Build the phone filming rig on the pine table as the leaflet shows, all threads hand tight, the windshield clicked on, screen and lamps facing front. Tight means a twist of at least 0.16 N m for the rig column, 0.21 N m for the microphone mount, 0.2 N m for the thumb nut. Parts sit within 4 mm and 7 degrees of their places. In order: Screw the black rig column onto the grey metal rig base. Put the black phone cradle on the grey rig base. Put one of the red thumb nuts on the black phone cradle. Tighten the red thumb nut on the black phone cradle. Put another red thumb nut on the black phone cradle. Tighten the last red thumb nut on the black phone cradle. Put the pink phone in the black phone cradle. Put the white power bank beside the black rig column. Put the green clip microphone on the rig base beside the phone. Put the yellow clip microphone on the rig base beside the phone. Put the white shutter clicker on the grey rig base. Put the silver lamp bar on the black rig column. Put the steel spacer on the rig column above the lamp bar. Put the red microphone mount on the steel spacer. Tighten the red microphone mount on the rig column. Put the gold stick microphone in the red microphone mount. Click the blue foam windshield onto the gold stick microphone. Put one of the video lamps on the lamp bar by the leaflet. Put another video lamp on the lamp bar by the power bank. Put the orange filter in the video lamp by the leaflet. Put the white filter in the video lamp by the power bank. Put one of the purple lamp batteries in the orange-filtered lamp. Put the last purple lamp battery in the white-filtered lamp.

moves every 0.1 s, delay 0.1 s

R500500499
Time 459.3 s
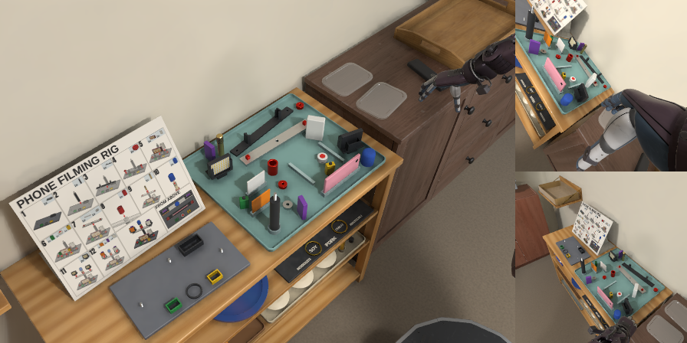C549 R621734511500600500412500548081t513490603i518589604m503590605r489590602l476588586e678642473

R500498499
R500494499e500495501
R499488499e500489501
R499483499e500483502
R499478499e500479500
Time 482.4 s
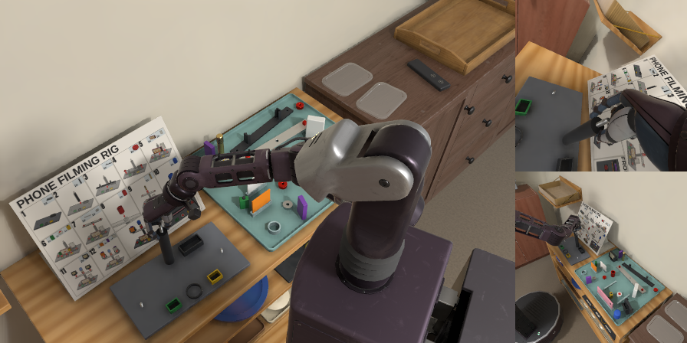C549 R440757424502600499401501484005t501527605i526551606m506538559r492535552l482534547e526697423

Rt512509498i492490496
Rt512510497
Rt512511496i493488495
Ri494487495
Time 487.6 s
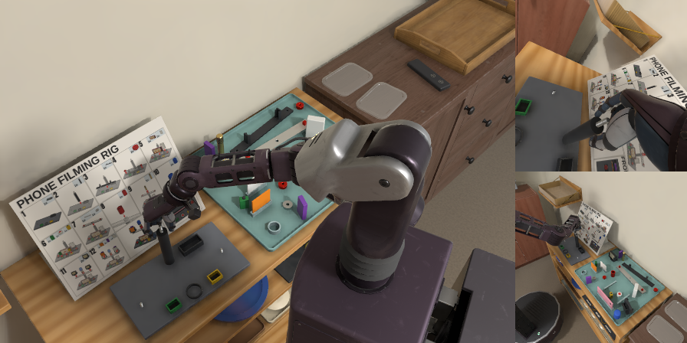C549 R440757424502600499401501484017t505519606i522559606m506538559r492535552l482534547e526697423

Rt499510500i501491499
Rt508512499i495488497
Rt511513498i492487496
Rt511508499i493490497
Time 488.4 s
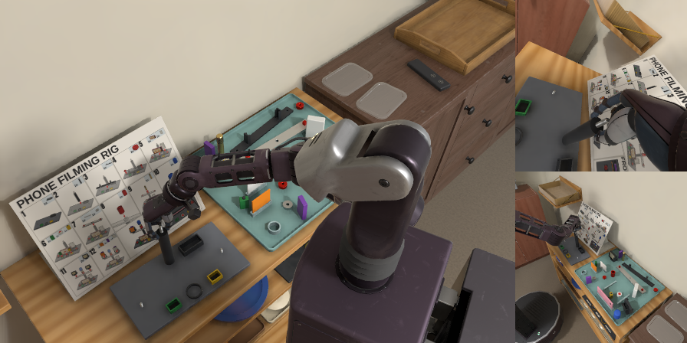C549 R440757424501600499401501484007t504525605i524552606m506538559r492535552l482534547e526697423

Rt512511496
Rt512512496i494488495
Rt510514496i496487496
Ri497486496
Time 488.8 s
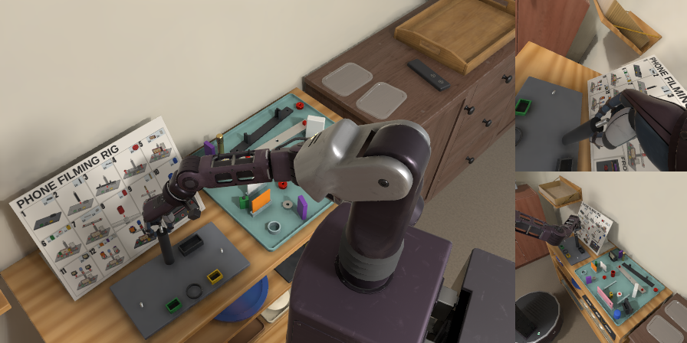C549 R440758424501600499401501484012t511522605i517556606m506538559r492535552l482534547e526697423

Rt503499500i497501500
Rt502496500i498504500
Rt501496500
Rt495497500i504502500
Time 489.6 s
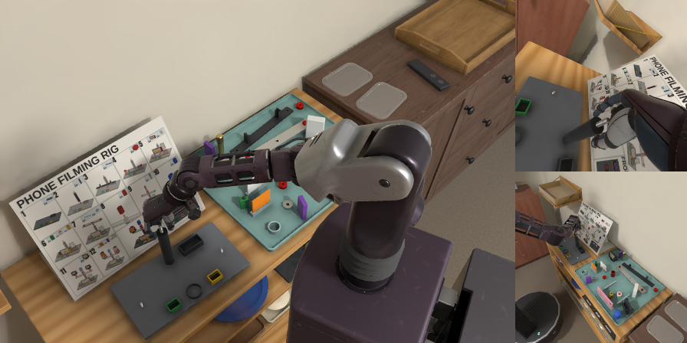C549 R440758424502600499401501484015t501520606i525557606m506538559r492535552l482534547e526697423

Rt505512499i497489498
Rt510513499i492486497
Rt511508500i493489497
Rt511507499
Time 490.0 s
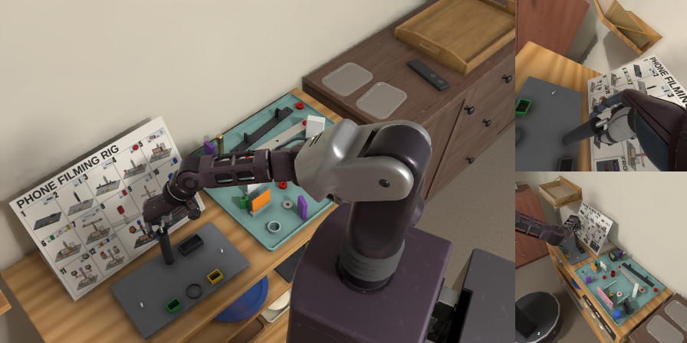C549 R440757424502600499401501484004t501528605i526551606m506538559r492535552l482534547e526697423

Ri494490496
Rt511509498i493490496
Rt512510497i493489495
Rt512511496i493489495
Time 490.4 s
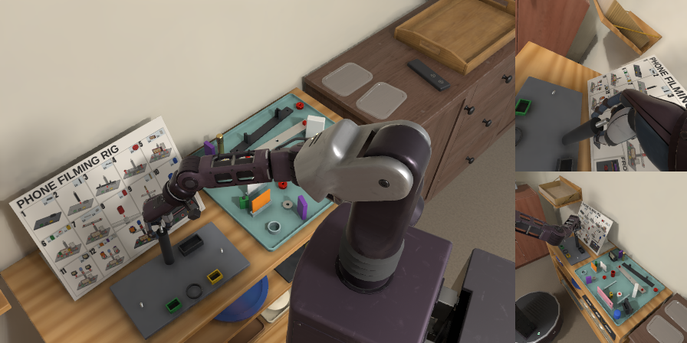C549 R440757424501600499401501484008t504525605i523553606m506538559r492535552l482534547e526697423

Rt512512496i494488495
Rt511513496i494487495
Ri496486496
Rt504500500i496500500
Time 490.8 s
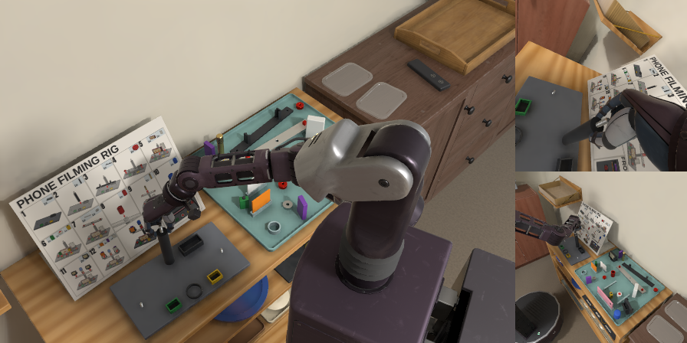C549 R440758424501600499401501484012t512522605i515556606m506538559r492535552l482534547e526697423

Rt502497500i498503500
Rt501496500i499504500
Rt499497500i503503500
Rt492499500i509500500
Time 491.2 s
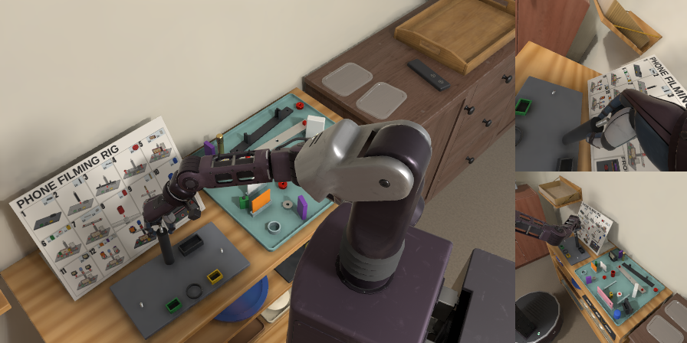C549 R440758424502600499401501484017t514519605i512559606m506538559r492535552l482534547e526697423

Rt486503500i514496500
Rt485507500i514493500
Rt491508499i507492499
Rt501511499i499490498
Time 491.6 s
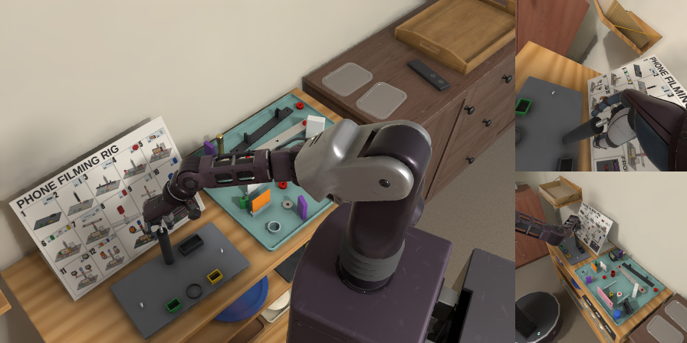C549 R440758424502600499401501484012t499522605i528555606m506538559r492535552l482534547e526697423

Rt508513499i493487497
Rt510513499i492487497
Rt511508500i493490497
Rt511507499
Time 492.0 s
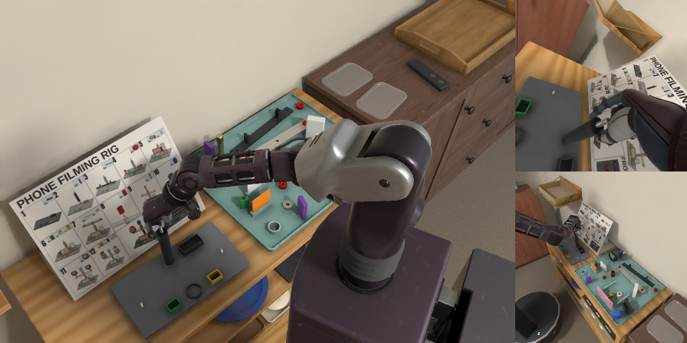C549 R440757424501600499401501484004t501528605i526551606m506538559r492535552l482534547e526697423

Rt512508498i493490495
Rt512509497i493489495
Rt512510497i493489495
Rt512511497i493488496
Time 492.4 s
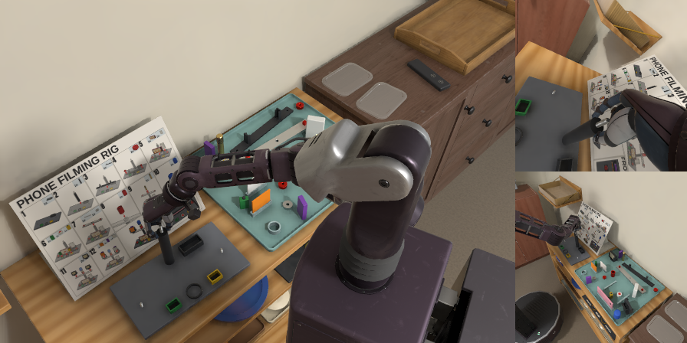C549 R440758424502600499401501484009t505524605i522554606m506538559r492535552l482534547e526697423

Rt511513496
Rt510514496i495487496
hold
Rt503498500i497501500
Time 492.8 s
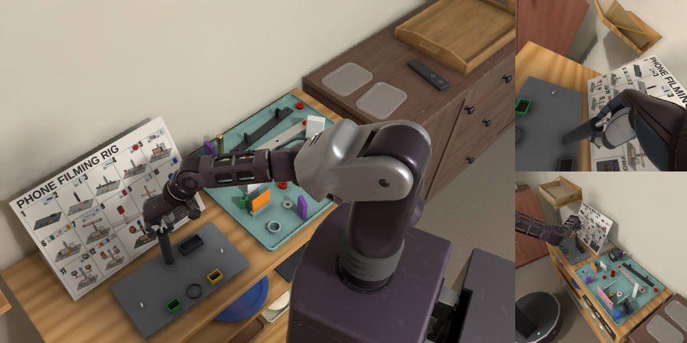C549 R440758424501600499401501484012t513522605i513556606m506538559r492535552l482534547e526697423

R501499498t501495500i499504500
Rt500496500i501504500
Rt494498499i506502499
Rt488502500i513498500
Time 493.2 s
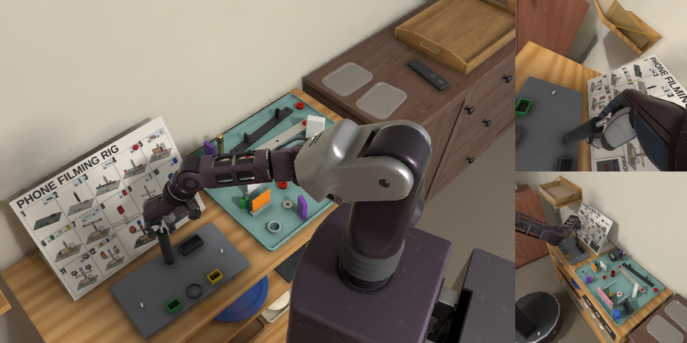C549 R440758424502600499401501484018t514518605i513560606m506538559r492535552l482534547e526697423

Rt485506500i515494500
Rt489508500i510493500
Rt497509499i502491499
Rt506512499i495488498
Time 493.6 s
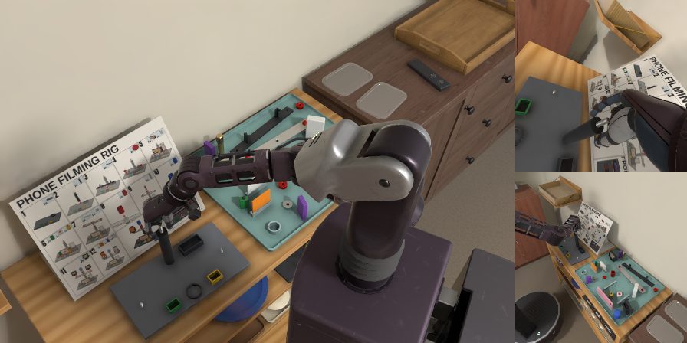C549 R440758424502600499401502484010t499524605i528554606m506538559r492535552l482534547e526697423

Rt510513498i492487496
Rt511508500i493489497
Rt511507499
Rt512508499i494490496
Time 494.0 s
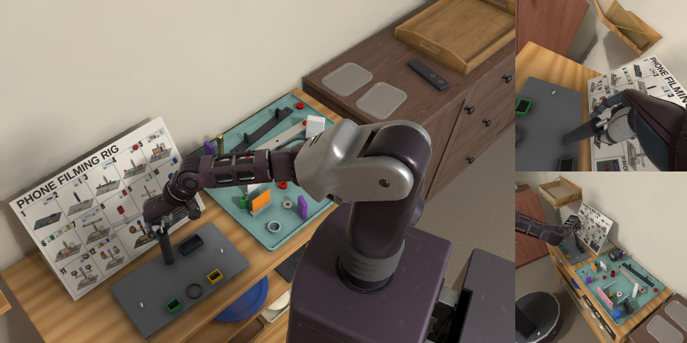C549 R440758424502600499401501484005t501527605i526551606m506538559r492535552l482534547e526697423

Rt512509498i493489496
Rt512509497i492489495
Rt512510496i492489495
Rt512512496i493488495
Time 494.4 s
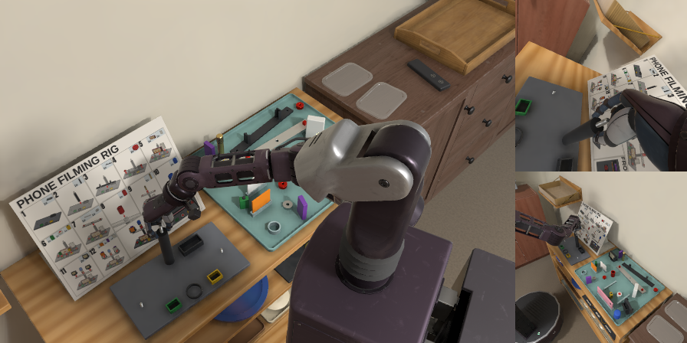C549 R440757424501600499401501484009t505525605i522554606m506538559r492535552l482534547e526697423

Rt510513496
Rt508514496i497486496
Rt503499500i497500500
Rt502496500i498503500
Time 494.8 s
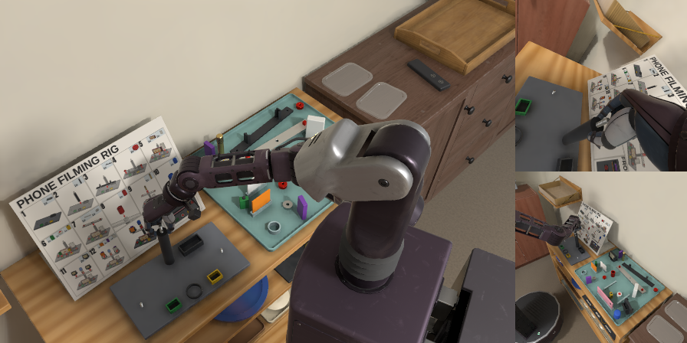C549 R440758424501600499401501484012t513522605i514556606m506538559r492535552l482534547e526697423

Rt501495500i500504500
Rt497497500i504502500
Rt490500500i510499500
Rt485505500i515495500
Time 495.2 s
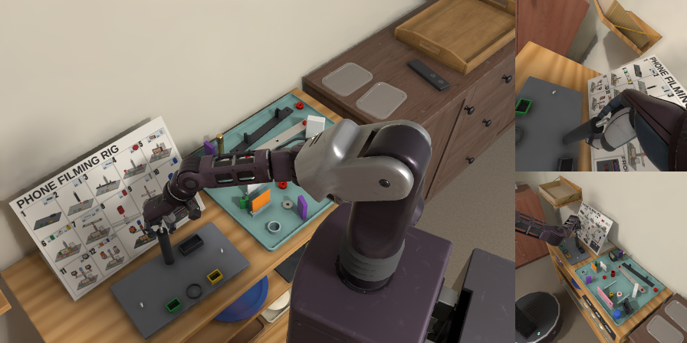C549 R440758424502600499401501484019t513518605i514560606m506538559r492535552l482534547e526697423

Rt486507500i513493500
Rt493509499i506492499
Rt503511499i498490498
Rt509513499i492487497
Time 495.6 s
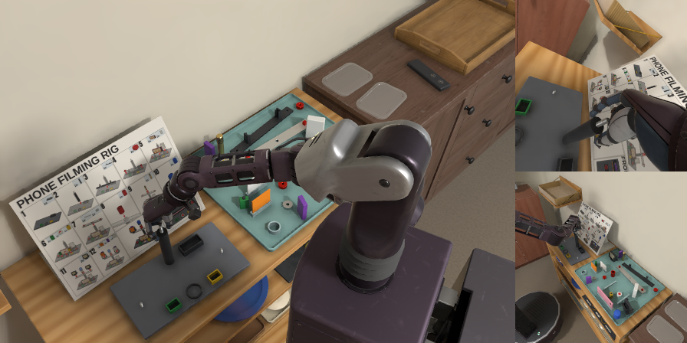C549 R440758424502600499401501484007t499525605i528552606m506538559r492535552l482534547e526697423

Rt512508500
Ri493490497
Rt511508499
Rt511509498i493490496
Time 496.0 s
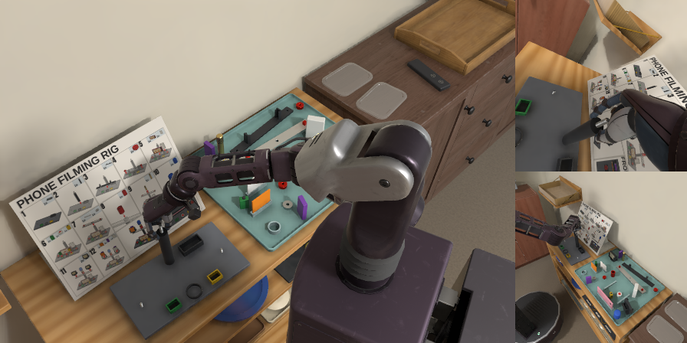C549 R440757424501600499401501484006t502527605i526552606m506538559r492535552l482534547e526697423

Rt512509497i493489495
Rt512510497i492489495
Rt512511496i493488495
Rt511513496i494487495
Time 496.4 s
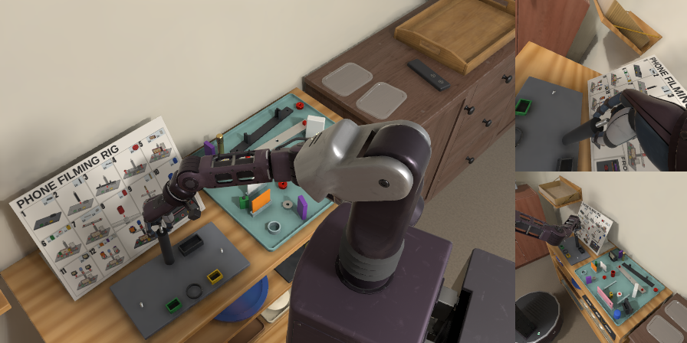C549 R440758424501600499401501484011t508523605i519555606m506538558r492535552l482534547e526697423

hold
Rt504500500i497499500
Rt502498500i499502500
Rt501495500i499504500
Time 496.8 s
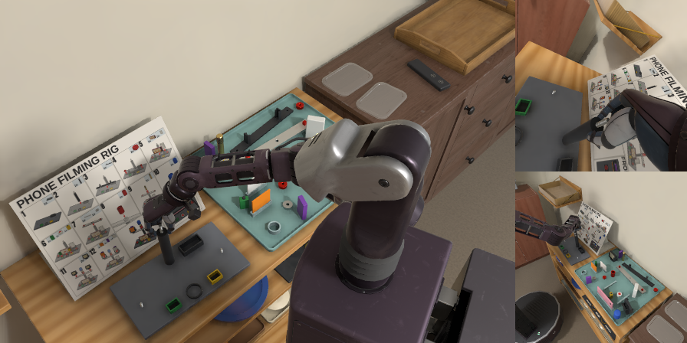C549 R440758424501600499401501484014t514521605i513557606m506538558r492535552l482534547e526697423

Rt499496499i502503499
Rt492498500i507501500
Rt487503500i513497500
Rt485507500i514493500
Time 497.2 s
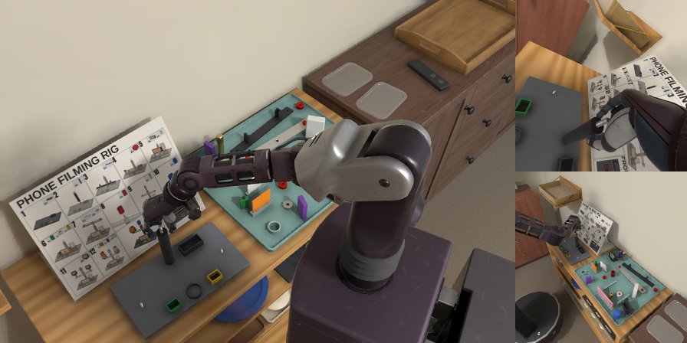C549 R440758424502600499401501484019t510517605i517560606m506538559r492535552l482534547e526697423

Rt490509500i508492500
Rt499510500i501491499
Rt507513499i494488497
Rt510513498i492487496
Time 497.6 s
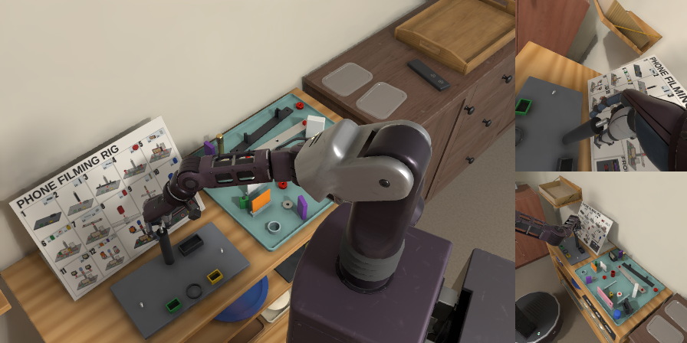C549 R440758424502600499401501484005t499527605i528551606m506538559r492535552l482534547e526697423

Rt511508499i493489497
Rt511507499
Rt512507499i494490496
Rt512508498i493489496
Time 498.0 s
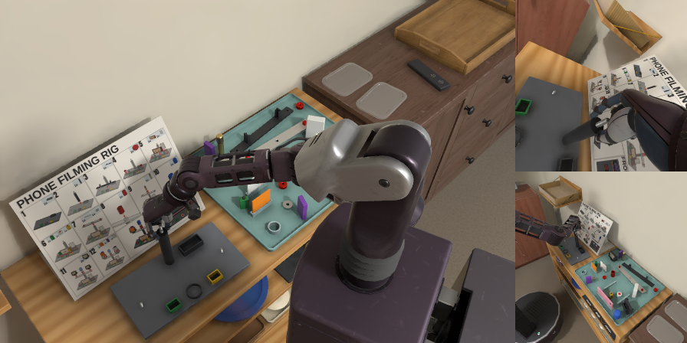C549 R440758424501600499401501484005t502527605i526552606m506538559r492535552l482534547e526697423

Rt512510497i492489495
Rt512511496i492489495
Rt512512496i493488495
hold
